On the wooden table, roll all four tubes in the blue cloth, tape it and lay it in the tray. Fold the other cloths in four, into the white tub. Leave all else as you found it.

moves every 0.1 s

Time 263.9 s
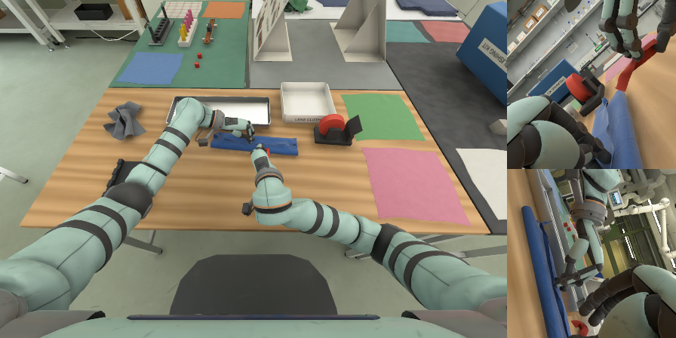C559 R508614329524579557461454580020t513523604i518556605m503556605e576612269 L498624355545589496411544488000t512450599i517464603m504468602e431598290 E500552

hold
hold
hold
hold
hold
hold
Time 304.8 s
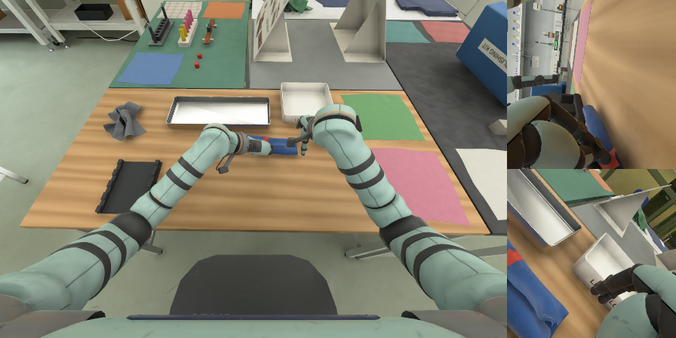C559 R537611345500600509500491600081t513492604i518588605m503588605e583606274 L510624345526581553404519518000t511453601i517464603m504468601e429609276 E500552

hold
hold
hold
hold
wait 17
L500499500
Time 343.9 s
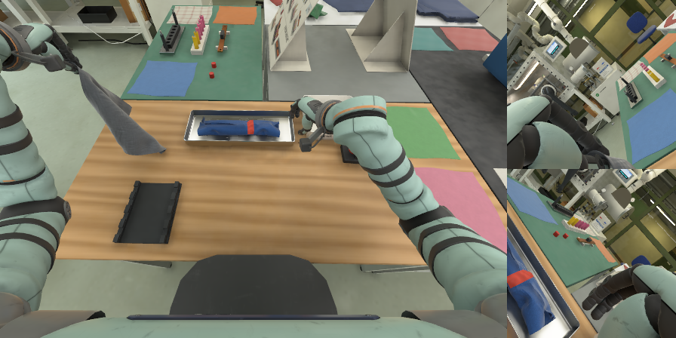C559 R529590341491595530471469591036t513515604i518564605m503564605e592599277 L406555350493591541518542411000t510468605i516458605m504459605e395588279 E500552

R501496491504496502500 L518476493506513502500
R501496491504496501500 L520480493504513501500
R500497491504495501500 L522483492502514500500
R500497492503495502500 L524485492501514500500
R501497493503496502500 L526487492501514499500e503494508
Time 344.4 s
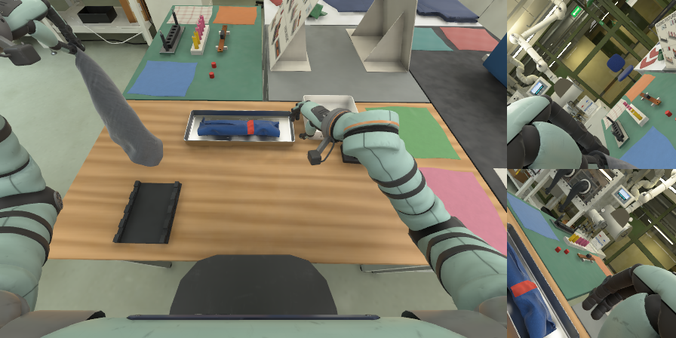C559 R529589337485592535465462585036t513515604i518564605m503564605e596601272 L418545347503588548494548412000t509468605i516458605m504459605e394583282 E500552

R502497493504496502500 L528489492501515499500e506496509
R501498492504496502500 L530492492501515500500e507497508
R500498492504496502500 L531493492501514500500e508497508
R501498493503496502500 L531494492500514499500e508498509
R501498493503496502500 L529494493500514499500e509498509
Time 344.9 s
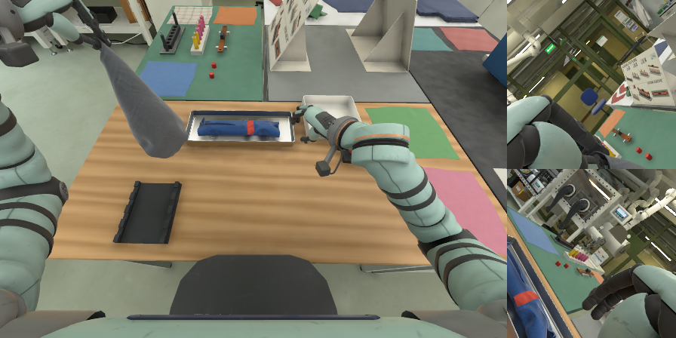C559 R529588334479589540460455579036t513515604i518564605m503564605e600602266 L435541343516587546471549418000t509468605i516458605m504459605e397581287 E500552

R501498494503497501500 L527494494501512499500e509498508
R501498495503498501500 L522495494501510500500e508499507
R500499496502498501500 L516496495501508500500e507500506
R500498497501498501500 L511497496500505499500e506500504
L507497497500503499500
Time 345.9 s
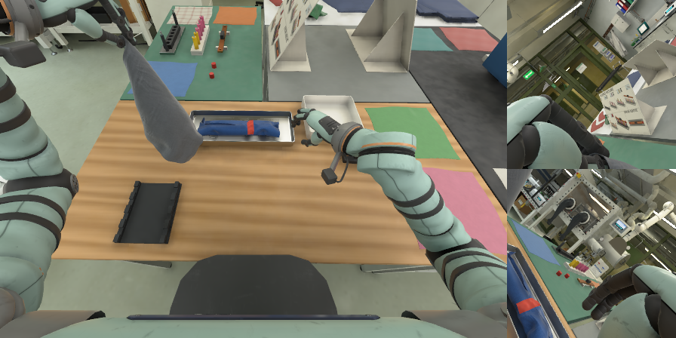C559 R529588331475587543457450575036t513515604i518564605m503564605e602602262 L447539340525586543457550425000t509468605i516459605m504459606e401580290 E500552

hold
L500499499
L499499499
hold
hold
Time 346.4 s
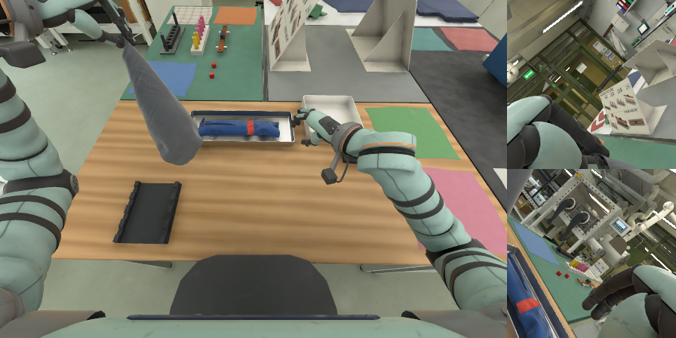C559 R529588331475587543457450575036t513515604i518564605m503564605e602602262 L446539341525586543457550425000t509468605i516459605m504459606e400580290 E500552

hold
hold
hold
hold
hold
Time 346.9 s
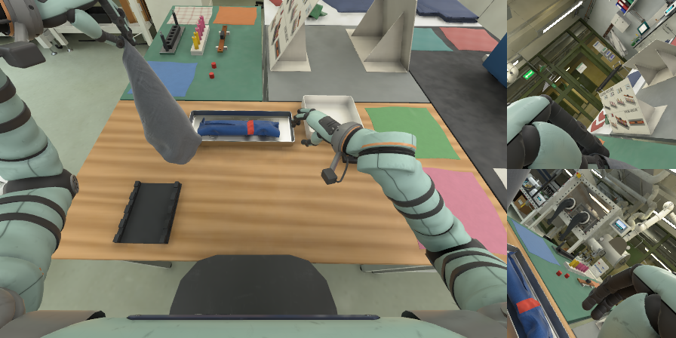C559 R529588331475587543457450575036t513515604i518564605m503564605e602602262 L446539341525587543457550425000t509468605i516459605m504459606e400580290 E500552

hold
hold
hold
hold
hold
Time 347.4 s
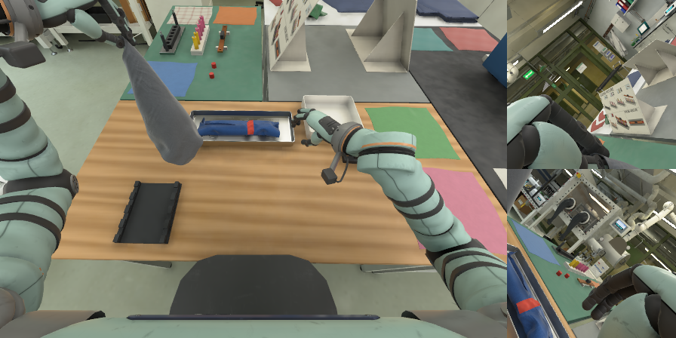C559 R529588331475587543457450575036t513515604i518564605m503564605e602602262 L446539341525587543457550425000t509468605i516459605m504459606e400580290 E500552

hold
hold
hold
hold
hold
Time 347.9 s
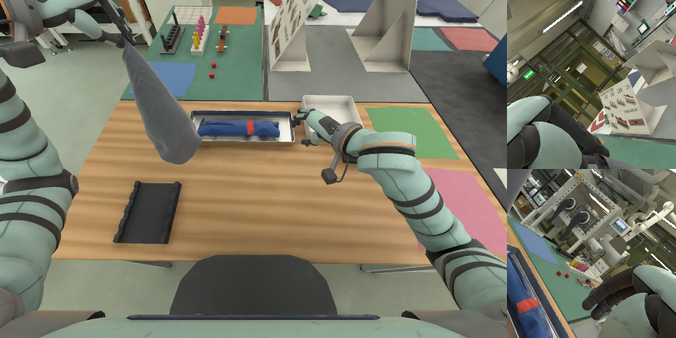C559 R529588331475587543457450575036t513515604i518564605m503564605e602602262 L446539341525586543457550425000t509468605i516459605m504459606e400580290 E500552

hold
hold
hold
hold
hold
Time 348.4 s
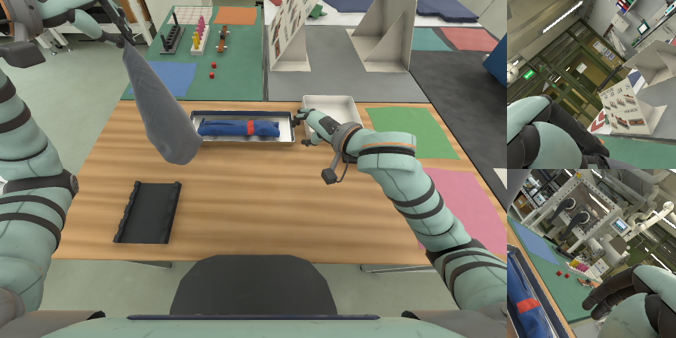C559 R529588331475587543457450575036t513515604i518564605m503564605e602602262 L446539341525586543457550425000t509468605i516459605m504459606e400580290 E500552

hold
hold
hold
hold
hold
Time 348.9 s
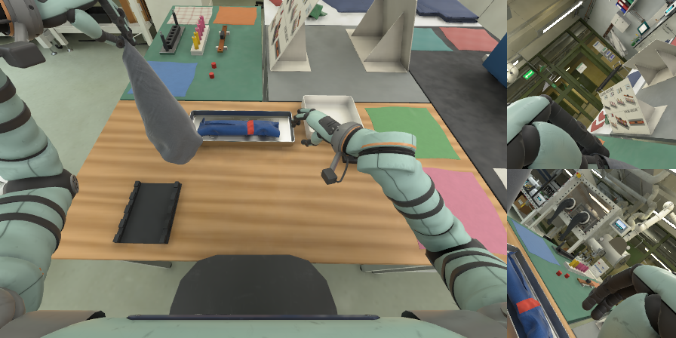C559 R529588331475587543457450575036t513515604i518564605m503564605e602602262 L446539341525586543457550425000t509468605i516459605m504459606e400580290 E500552

hold
hold
hold
hold
B499496500
B495486500
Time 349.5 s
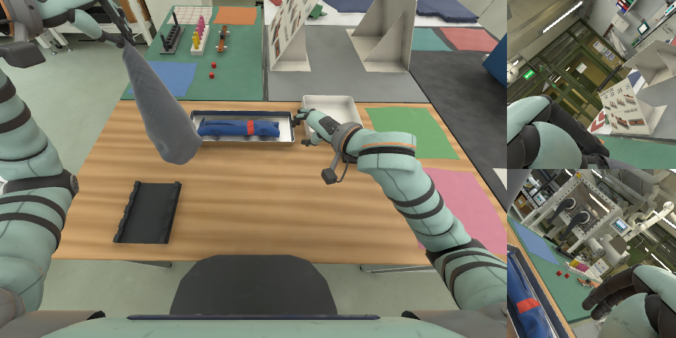C559 R529588331475587543457451575036t513515604i518564605m503564605e603602262 L446539340526586543457550425000t509468605i516459605m504459606e401580290 E500552

B490472500
R506498497501500501500 B486460500
B483452500
L506496497500500501500 B481448500
R500499499 B482449500
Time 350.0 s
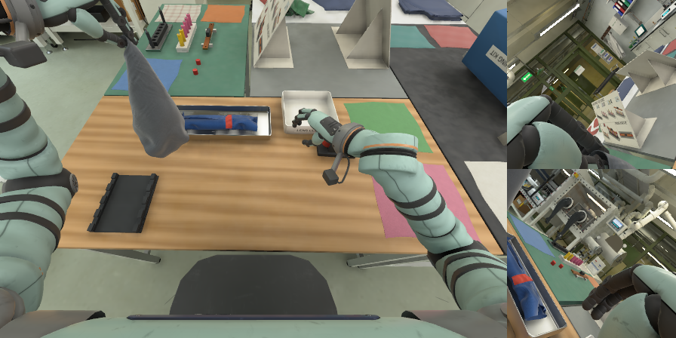C559 R529588331475586544457450575036t513515604i518564605m503564605e602603261 L447539340525587543456550425000t509468605i516459605m504459606e400579290 E500552

B485456500
R496499501 B488467500
L494501501 B493481500
hold
hold
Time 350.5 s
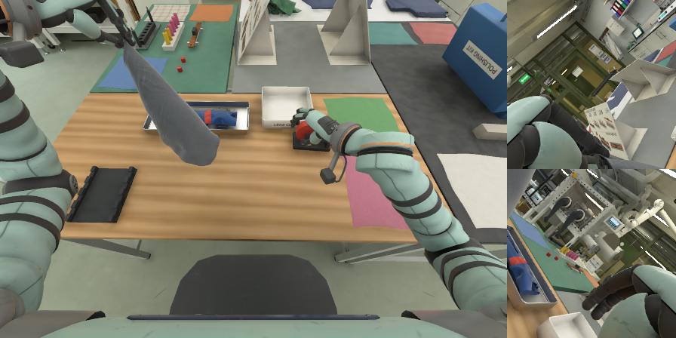C558 R528588332475586544457450575036t513515604i518564605m503564605e599603263 L445539341525587543456550425000t509468605i516459605m504459606e398580290 E500552

hold
hold
hold
hold
hold
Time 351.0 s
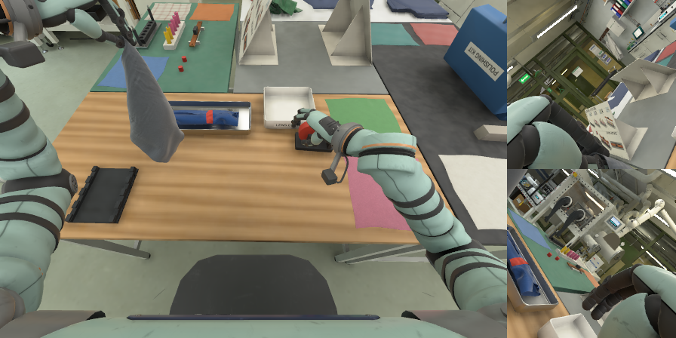C559 R529588331475586544457450575036t513515604i518564605m503564605e601603262 L446539340525587543456550425000t509468605i516459605m504459606e400580290 E500552

hold
hold
hold
hold
hold
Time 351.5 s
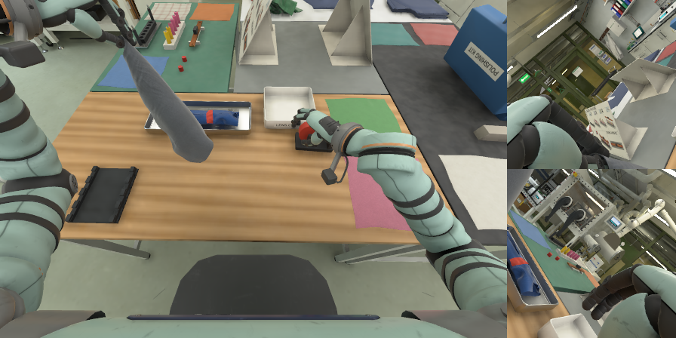C559 R529588331475587543457450575036t513515604i518564605m503564605e602603262 L446539340525587543457550425000t509468605i516459605m504459606e400580290 E500552

hold
hold
R498499499500499500500 L500499499500501500500
R496500499500497500500 L500499498500503500500
R493502499500495500500 L501499497501506499500
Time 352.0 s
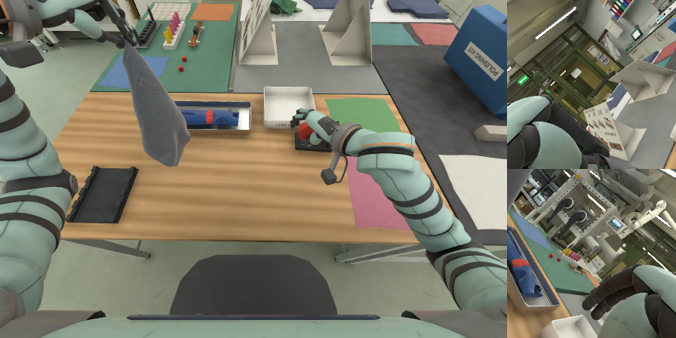C559 R528588331474587543456450574036t513515604i518564605m503564605e602602262 L446539340526587543455550426000t509468605i516459605m504459606e400580290 E500552

R490504500500493500500 L501500497501509499500
R488505500500490500500 L501500497501512499500
R486505500500489500500 L500500497501513499500
R484505500500489500500 L501501497501513499500e507506501
R484505500500489500500 L501501497501513499500
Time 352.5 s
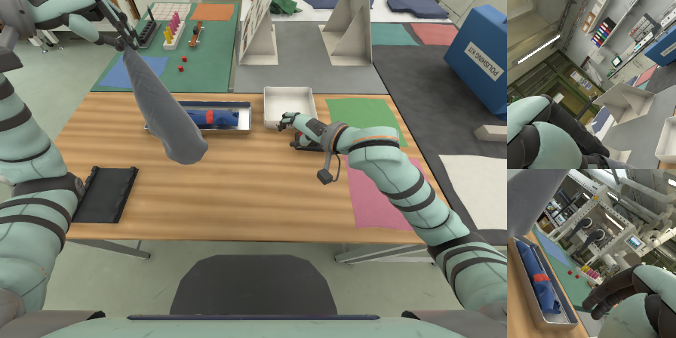C559 R521592332467587537443450565036t513515604i518564605m503564605e602601265 L447540339536585537441552439000t509468605i516459605m504458606e402583289 E500552

R485506500500489501500 L501500497500513499500
R485506500500489501500 L501500496500513499500
R485505500500489500500 L501500496501513498500
R485505499500489500500 L502501497501513498500e506502503
R485506500500489500500 L501501497501513499500
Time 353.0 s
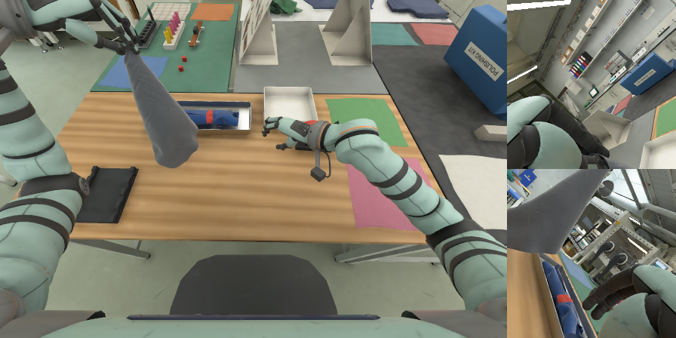C559 R512596332460587530430450552036t513515604i518564605m503564605e602598270 L448541337547584528429554456000t509467605i516459605m504458606e404584290 E500552

R485506500500488500500 L501500497501513499500
R485505500500488500500 L501500497501513499500
R485505500500489500500 L501501497501513499500
R485505500500490501500 L501501497501512499500e504497504
R487504500500491501500 L502500497500511499500
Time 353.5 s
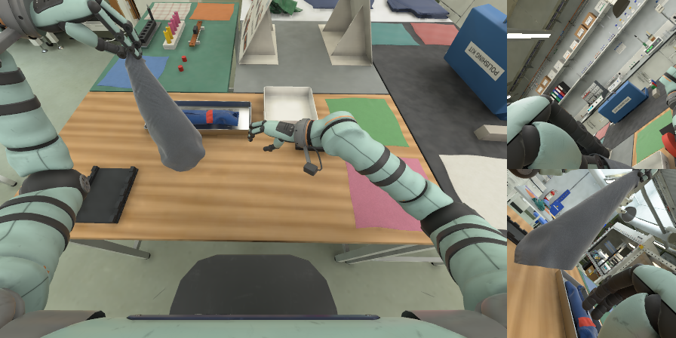C559 R503600333454587520421450536036t513515604i518564605m503564605e599595276 L449542336554582516421557476000t509467605i516459605m504458606e404583291 E500552

R490503499500492500500 L502499497500509499500m500508496
R492502499500494500500 L501499497501507500500
R495501499500496500500 L501499498501505500500
R497500499 L501499499500503500500
R499500499500499500500
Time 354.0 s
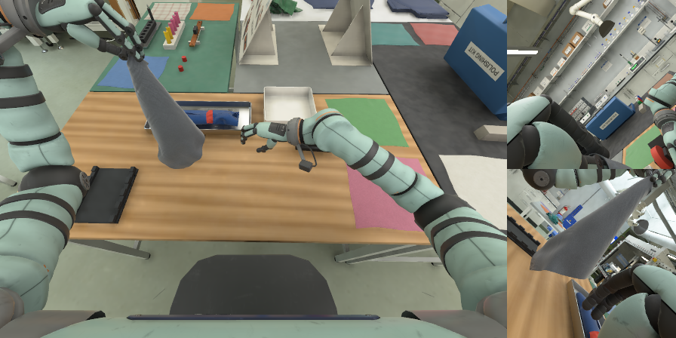C559 R499602333453587516418450528036t513515604i518564605m503564605e596594280 L449543335556582510419557486000t509467605i516459605m504458606e404581292 E500552

hold
hold
hold
hold
hold
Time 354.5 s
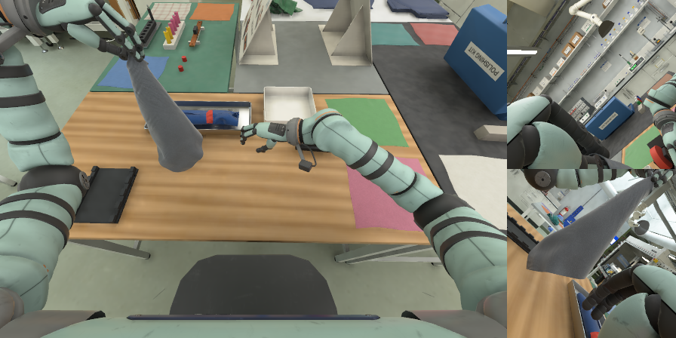C559 R499602333452587515418450527036t513515604i518564605m503564605e596593280 L449543335556582510419557486000t509467605i516459605m504458606e404581292 E500552

hold
hold
hold
hold
hold
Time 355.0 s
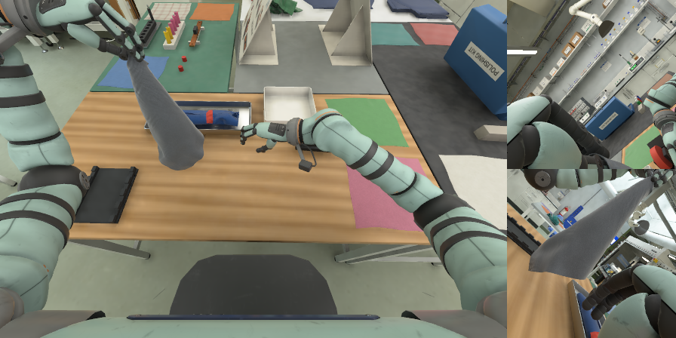C559 R499602333452587515418450527036t513515604i518564605m503564605e596593280 L449543335556582510419557486000t509467605i516459605m504458606e404581292 E500552

hold
hold
hold
hold
hold
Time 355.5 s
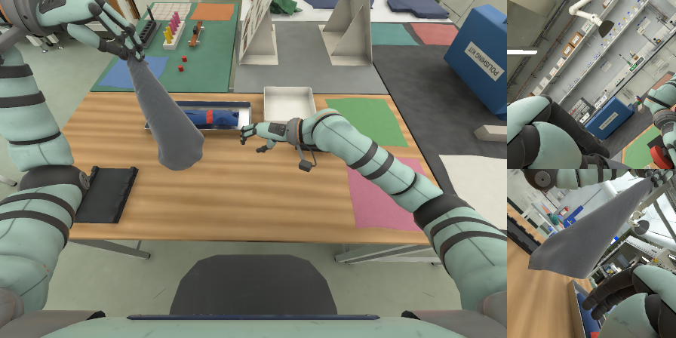C559 R499602333452587515418450527036t513515604i518564605m503564605e596593280 L449543335556582510419557486000t509467605i516459605m504458606e404581292 E500552

hold
hold
hold
hold
hold
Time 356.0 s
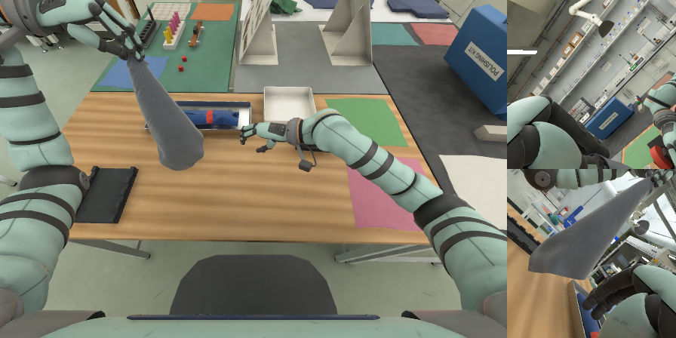C559 R499602333452587515418450527036t513515604i518564605m503564605e596593280 L449543335556582510419557486000t509467605i516459605m504458606e404581292 E500552

hold
L501499501
L501499505
R501498499 L502499512
L502499518
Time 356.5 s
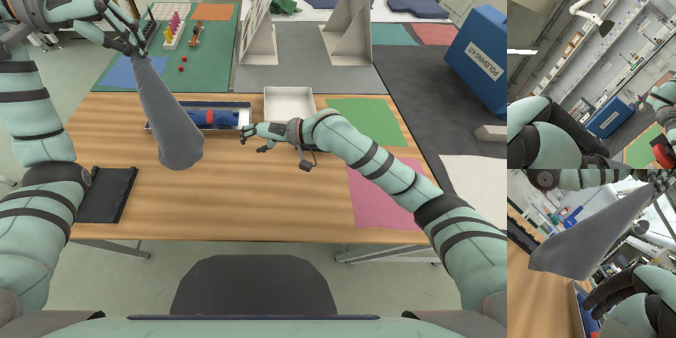C559 R499602333452587515418450527036t513515604i518564605m503564605e597593280 L450543340556582510419557486000t509467605i516459605m504458606e406580293 E500552

L503500523e514492512
L503500526e517491514
L504500527
L503500526501500500500
L503505524
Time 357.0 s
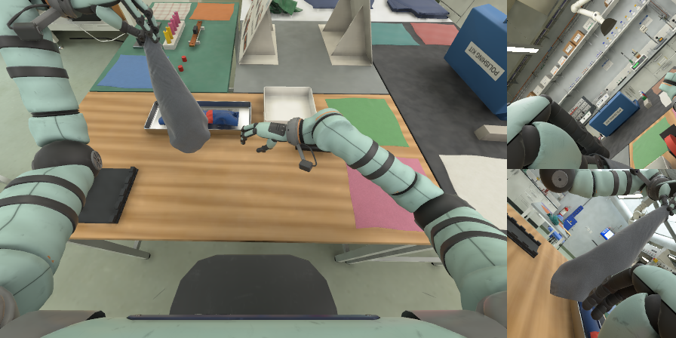C559 R499602332452587515418450527036t513515604i518564605m503564605e596593280 L451544354557582509419557487000t509467605i516459605m504458606e412574299 E500552

L503511520
L503518508
L503523496e508519494
L503523488
L504520482
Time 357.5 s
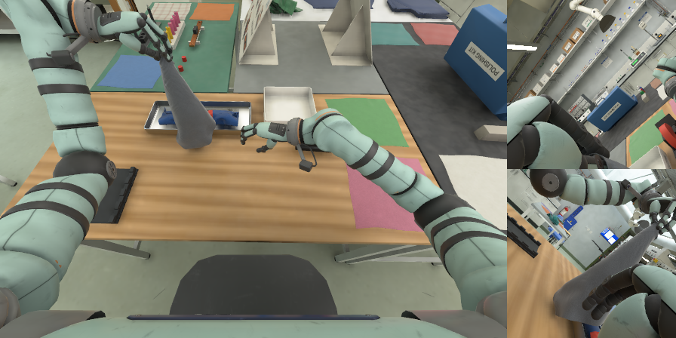C559 R499602332452587515418450527036t513515604i518564605m503564605e596593280 L453556355556582510419557486000t509467605i516459605m504458606e417580298 E500552

L504517478
L504514476
L505513475
L505513474e502521484
L505513475
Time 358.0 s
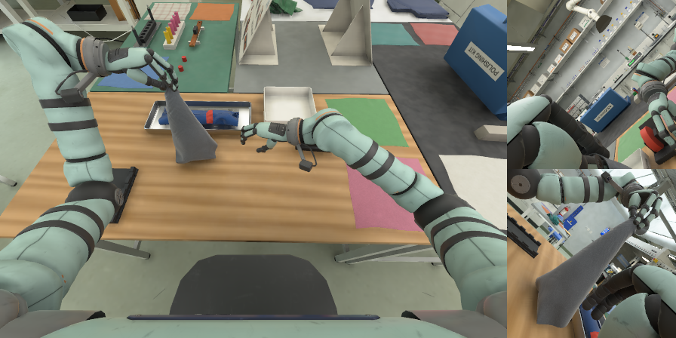C559 R499602333452587515418450527036t513515604i518564605m503564605e597593280 L456565342556582511419557486000t509467605i516459605m504458606e416593289 E500552

L505513476
L505514475499500500500
L504515475499499501500
L504515477500499502500e503517481
L504515477500499502500e505516481
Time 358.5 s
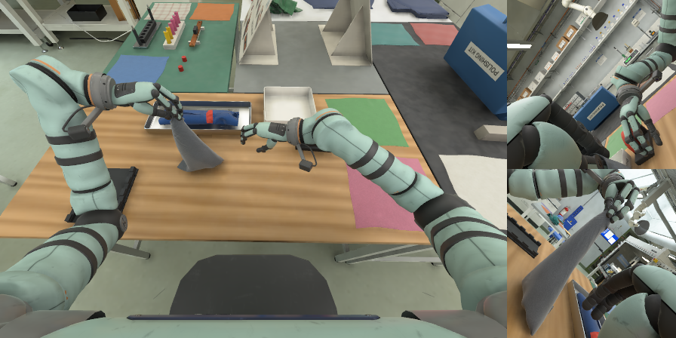C559 R499602333452587515418450527036t513515604i518564605m503564605e597593280 L458574329555583511418556484000t509467605i516459605m504458606e416604277 E500552

L504516477499498502500e503515479
L504516477499498502500e503515478
L504516477499499502500e504514478
L504515477499499502500e504513477
L504514479499498502500e504512478
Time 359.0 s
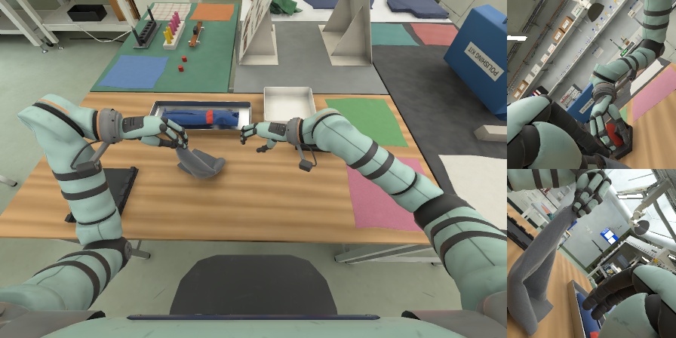C559 R499602333452587515418450527036t513515604i518564605m503564605e596593280 L460584317551585513417552480000t509467605i516459605m504458606e418613264 E500552

L503513481499498502500e504510480
L502511484e504508483
L502508487500500501500e504506486
L502505491
L501502495500500501500
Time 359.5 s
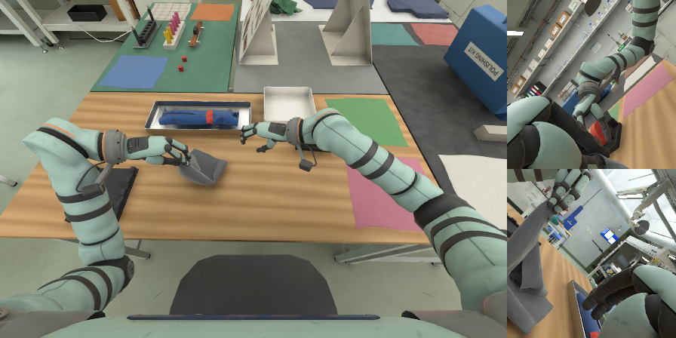C559 R499602333452587515418450527036t513515604i518564605m503564605e596593280 L461589311549586513416550478000t509467605i516459605m504458606e420617255 E500552

L500500497
hold
L500499499
hold
Rt500503500i500498500m500497500
R499499498500501501500i500499500m500499500
R498500498498503501500t500507499i500496500m500498500 L500498499
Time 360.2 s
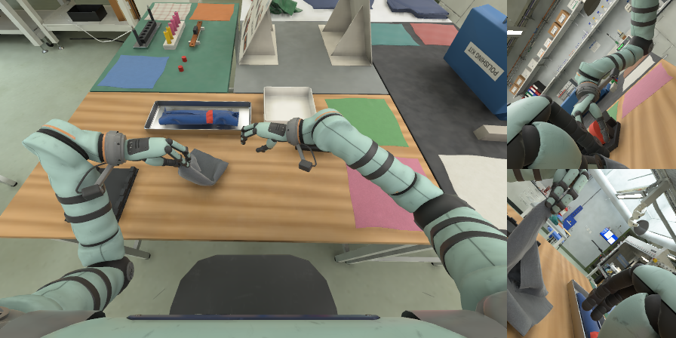C559 R499602333452586515418450528033t513517604i518563605m503562605e596594280 L461589310548587513416550478000t509467605i516459605m504458606e420617255 E500552

R497500498496505502500t500501500i500500501 L499497499
R496501498494506504500t500505500i500497500m500498500 L499497499
R494502498493508505500t500498500i500499500m500499500 L499497499
R493502498492509505500t500498500 L498496499
R493502498491509505500 L498496499
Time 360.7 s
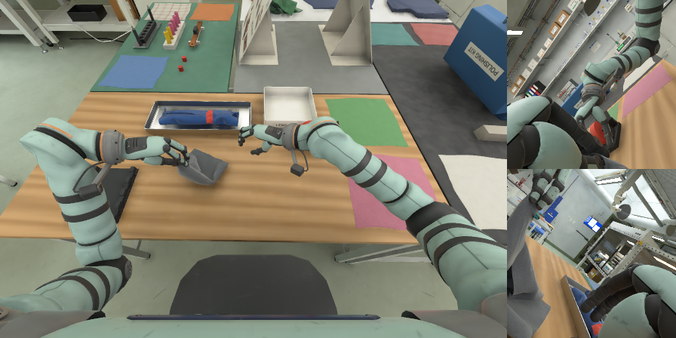C559 R496603332448584511427448544029t513519604i518560605m503561605e593598277 L460588310548587513416550478000t509467605i516459605m504458606e419617255 E500552

R493503498491510505500 L498496499
R493503497491510506500 L498496499
R494502497491510506500 L499496499
R494502498491510505500 L499496499
R493503498491510505500 L498496499
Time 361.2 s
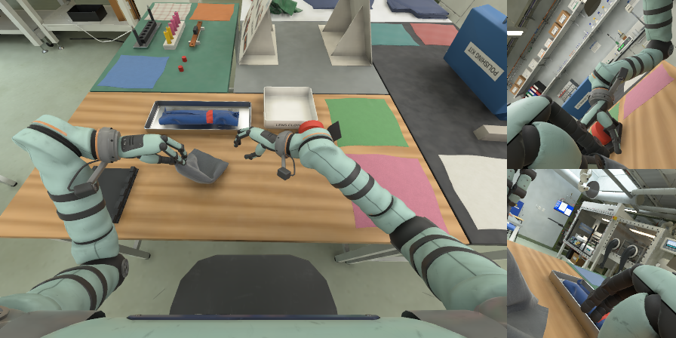C559 R492605331441580507443452566030t513518604i518560605m503561605e587606271 L459587310548587513416550478000t509467605i516459605m504458606e417616256 E500552

R493503497492509505500 L498496499
R493503497492509505500 L498496499
R494503498491510505500 L499496499
R494502498491510505500 L499496499
R493502497491510505500 L499496499
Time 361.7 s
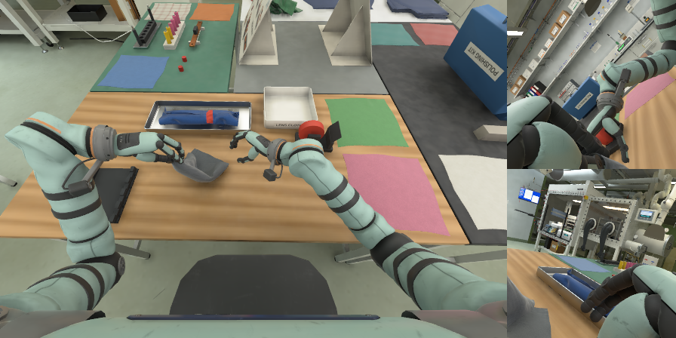C559 R488607330434575505461460583030t513518604i518560605m503561605e577614264 L458585310548587513416550478000t509467605i516459605m504458606e415615257 E500552

R493503497491510506500 L498496499
R493503497492509506500 L498496499
R494503497492509505500e488505492 L499496499
R494503497491510505500e493502496 L499496499
R494502497491510505500e492502496 L499496499
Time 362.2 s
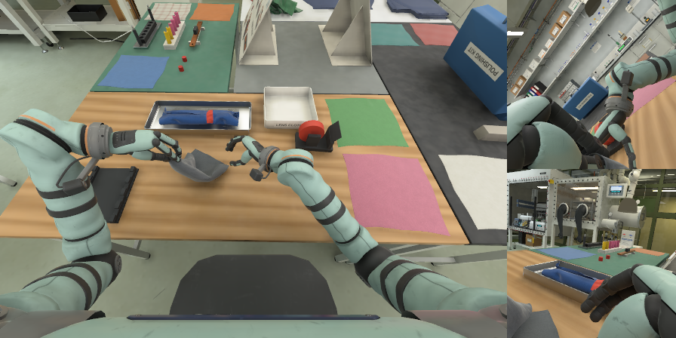C559 R484610330427568506481472594030t513518604i518560605m503561605e569618258 L457584311548587513416550478000t509467605i516459605m504458606e414614258 E500552

R494502498491510505500e491502496 L499496499
R493503497491510505500e490503496 L499497499
R493503497491509505500e491503496 L499496499
R493503497492509505500e491502497 L499496499
R494502497492509505500e492501497 L499496499
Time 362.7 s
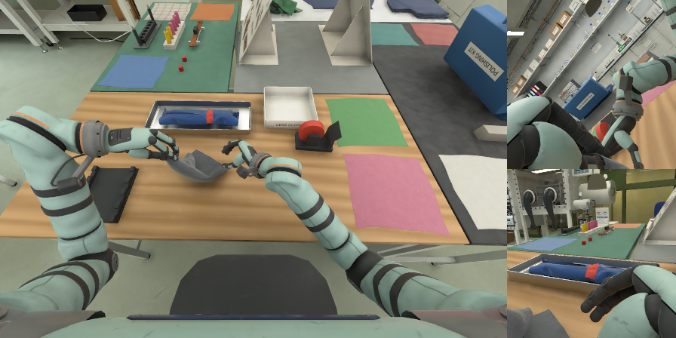C559 R480612329422562509501488599030t513518604i518560605m503561605e563619256 L456583311548587513416550478000t509467605i516459605m504458606e412613258 E500552

R495502497492508505500e494500499 L499496499
R496501498494507504500e495500500
R497501499496505503500e495500500 L500497499
R498500498497503502500e498500501
R499499498498502501500e501499503
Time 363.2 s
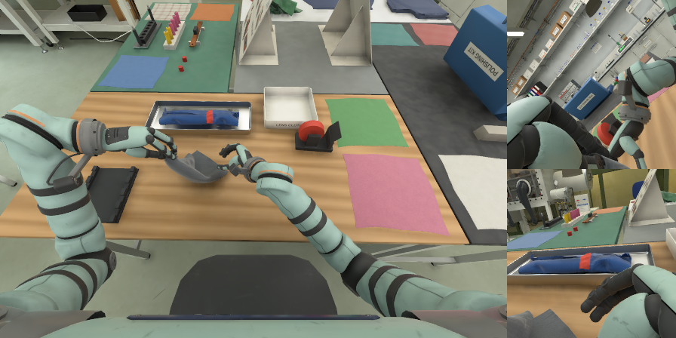C559 R477613328419557511513499599030t513518604i518560605m503561605e561619255 L455582311548587513416550478000t509467605i516459605m504458606e411613259 E500552

Re502499503
hold
hold
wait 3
L502498499
hold
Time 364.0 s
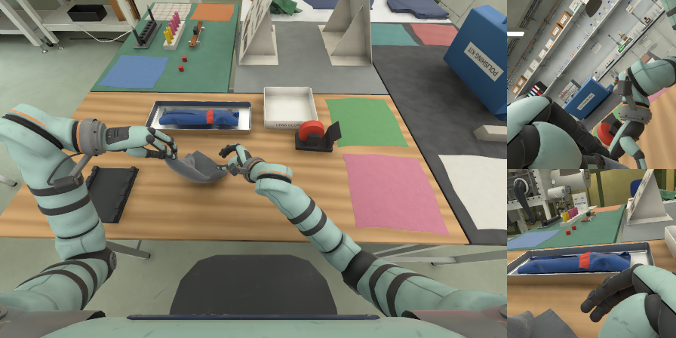C559 R477613328419557511514500599030t513518604i518560605m503561605e561619256 L455582311548587513416550478000t509467605i516459605m504458606e412613259 E500552

hold
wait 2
R501499499501499499500t500494500i500506500m500506500e504498505
R501499499501498498500t500488500i500512500m500511500e508496510
R500498499502496496500m500511500e509495514 L501499499
R500498499503493494500
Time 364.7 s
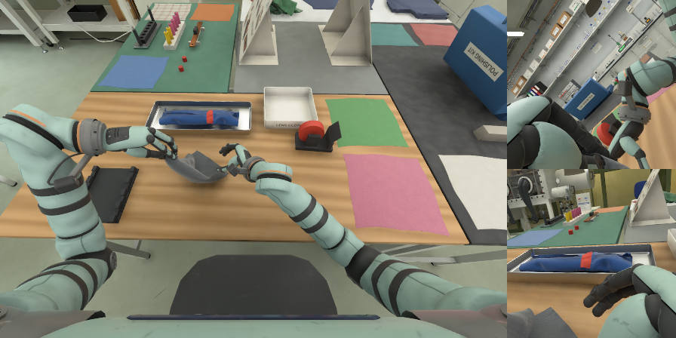C559 R477613328421560510511498599048t513509604i518570605m503570605e564618259 L455582311548587513416550478000t509467605i516459605m504458606e412613259 E500552

R500498500504491492500i500503500
R500498500505490491500
R500498499505490491500
R501498498505490492500
R500497499505490492500
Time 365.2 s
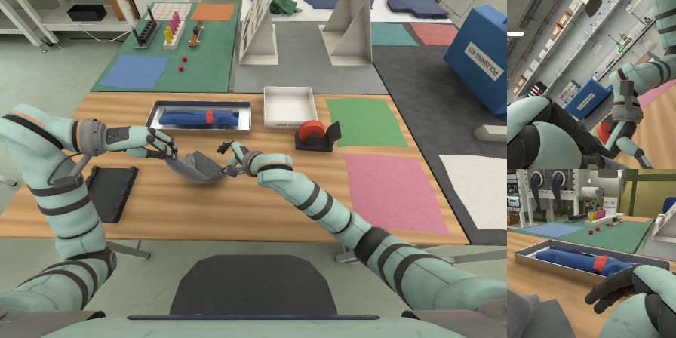C559 R477613328430572502491489599054t513506604i518573605m503573605e569613269 L456582310548587513416550478000t509467605i516459605m504458606e412613259 E500552

R500498499505490491500
R500499499505490491500
R499498499505490491500
R499498498505490491500
R500498498505490491500
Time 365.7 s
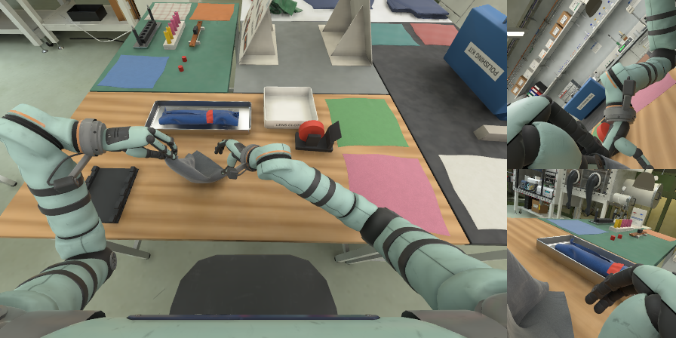C559 R476614327444583498470483594054t513506604i518573605m503573605e572607278 L455582310548587513416550478000t509467605i516459605m504458606e412613258 E500552

R500498499504490491500
R499498499504490491500
R499498498505490491500
R500498498505490491500
R500498499505491491500
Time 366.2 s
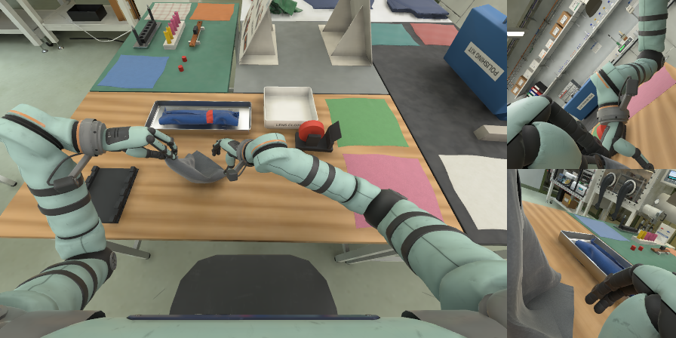C559 R476614327460592496450482585054t513506604i518573605m503573605e573599286 L456582310548587513416550478000t509467605i516459605m504458606e412613258 E500552

R499499498505491491500
R499498498505490491500
R499498498504490491500
R499499498504490491500
R500499498505490491500
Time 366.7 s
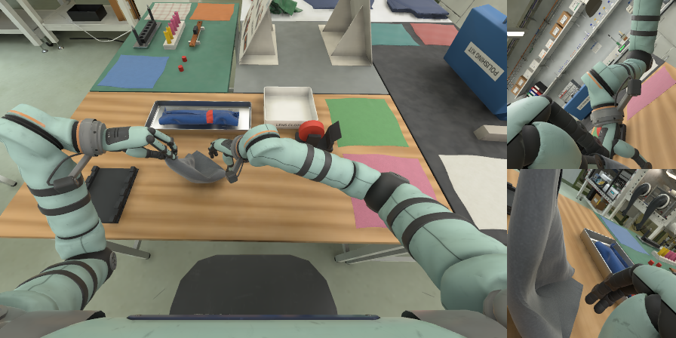C559 R476614326478597499432485572054t513506604i518573605m503573605e572592293 L456582310548587513416550478000t509467605i516459605m504458606e412613258 E500552

R500499498505490492500
R499500498505490492500
R499502498504492492500
R499504498503494494500
R499508497502496497500
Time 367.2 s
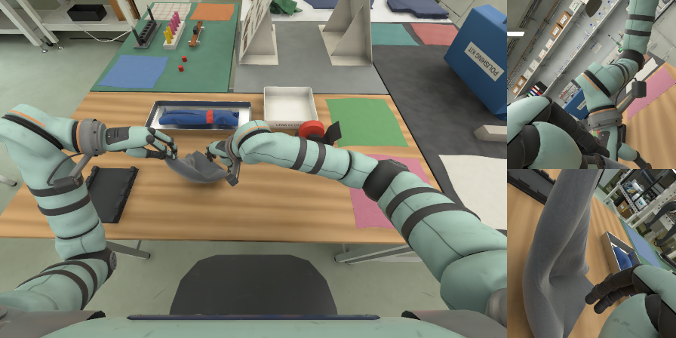C559 R476616326492600505419491558054t513506604i518573605m503573605e570588297 L456582310548587513416550478000t509467605i516459605m504458606e412613258 E500552

R500512497
R500513497
R499511497
R499509498
R500507499
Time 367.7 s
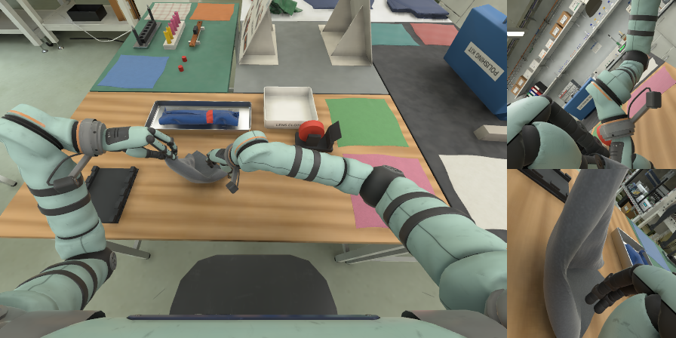C559 R475623325493600505419491557054t513506604i518573605m503573605e569591295 L455582310548587513416550478000t509467605i516459605m504458606e411613258 E500552

R501504499
R501501499
R501500499
hold
hold
hold
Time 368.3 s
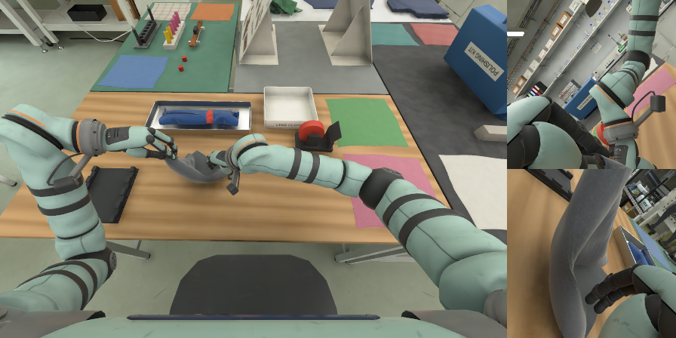C559 R475625325493600505419491557054t513506604i518573605m503573605e569592294 L456582310548587513416550478000t509467605i516459605m504458606e412613258 E500552

Rt500506500i500495500m500495500
hold
Rt500506500m500495500
Rt500505500i500495500m500495500
Rt500504500i500495500m500495500
